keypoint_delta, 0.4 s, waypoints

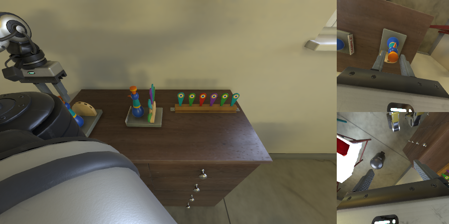R 308 94 -48, 0 100 0, -71 0 70, 110. L -379 278 361, 0 100 0, -100 0 -1, 39. Base. Head 45 44. Camera 445, 0 69 72, 100 0 0

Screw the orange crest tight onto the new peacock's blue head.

R500500500 L500499500505500497496500505 B500500500 E499500
